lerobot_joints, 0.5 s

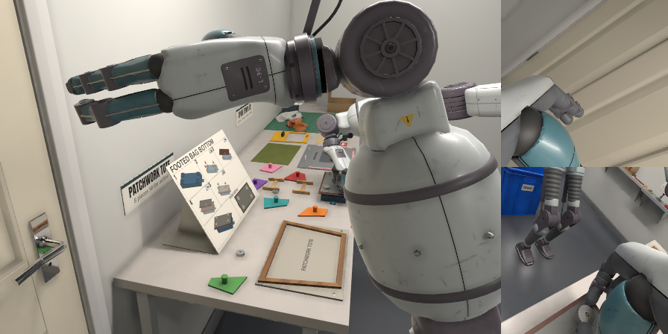R joints 86 65 -78 66 118 -93 -123, 628 -565 48, 2 1 -100, -49 87 1, 14, tips 24 34 133, 26 82 135, 8 54 93. L joints 69 23 2 114 11 -81 107, 840 366 587, 89 -45 -9, -43 -88 19, 119, tips 21 14 152, 30 -130 154, 6 -130 154. Torso joints 484. Base. Camera 608 736 636, 26 -89 -36, -96 -28 -1
{"right_j1.pos": 86.4, "right_j2.pos": 64.6, "right_j3.pos": -78.4, "right_j4.pos": 65.8, "right_j5.pos": 117.6, "right_j6.pos": -92.9, "right_j7.pos": -122.7, "right_grip.pos": 12, "right_thumb_x.pos": 24.4, "right_thumb_y.pos": 33.8, "right_thumb_z.pos": 133.0, "right_index_x.pos": 25.7, "right_index_y.pos": 82.3, "right_index_z.pos": 134.9, "right_middle_x.pos": 8.4, "right_middle_y.pos": 54.4, "right_middle_z.pos": 92.5, "left_j1.pos": 68.7, "left_j2.pos": 23.5, "left_j3.pos": 2.2, "left_j4.pos": 113.7, "left_j5.pos": 11.3, "left_j6.pos": -81.4, "left_j7.pos": 106.9, "left_grip.pos": 100, "left_thumb_x.pos": 21.4, "left_thumb_y.pos": 13.5, "left_thumb_z.pos": 151.9, "left_index_x.pos": 29.9, "left_index_y.pos": -129.6, "left_index_z.pos": 153.6, "left_middle_x.pos": 5.8, "left_middle_y.pos": -130.1, "left_middle_z.pos": 154.5, "t1.pos": 483.5, "forward.pos": 0.0, "left.pos": 0.0, "turn_left.pos": 0.0}

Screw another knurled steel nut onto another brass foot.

{"right_j1.pos": 90.7, "right_j2.pos": 59.0, "right_j3.pos": -83.2, "right_j4.pos": 66.3, "right_j5.pos": 101.6, "right_j6.pos": -107.6, "right_j7.pos": -151.4, "right_grip.pos": 12, "right_thumb_x.pos": 24.4, "right_thumb_y.pos": 33.9, "right_thumb_z.pos": 133.0, "right_index_x.pos": 25.3, "right_index_y.pos": 82.2, "right_index_z.pos": 134.8, "right_middle_x.pos": 8.4, "right_middle_y.pos": 54.5, "right_middle_z.pos": 92.7, "left_j1.pos": 68.6, "left_j2.pos": 23.5, "left_j3.pos": 2.2, "left_j4.pos": 113.7, "left_j5.pos": 11.3, "left_j6.pos": -81.3, "left_j7.pos": 106.9, "left_grip.pos": 100, "left_thumb_x.pos": 21.3, "left_thumb_y.pos": 13.5, "left_thumb_z.pos": 151.9, "left_index_x.pos": 29.9, "left_index_y.pos": -129.5, "left_index_z.pos": 153.6, "left_middle_x.pos": 5.8, "left_middle_y.pos": -130.0, "left_middle_z.pos": 154.5, "t1.pos": 483.7, "forward.pos": -0.1, "left.pos": 0.0, "turn_left.pos": 0.0}
